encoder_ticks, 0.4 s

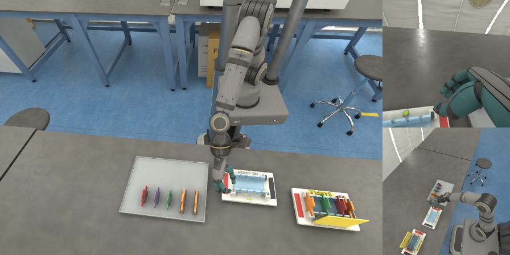R joints 41 16 13 121 76 18 -46, 502 -131 947, 29 50 -82, 77 -63 -11, 19, tips 13 24 104, 18 55 105, 4 56 105. Torso joints 541. Camera 723 -250 1576, -59 -1 -81, 2 100 -2
2510,2226,2191,3424,2911,2256,1527,19,13,24,104,18,55,105,4,56,105,541

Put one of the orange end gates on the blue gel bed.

2518,2221,2232,3432,3008,2057,1595,12,13,30,103,18,50,104,4,53,105,541
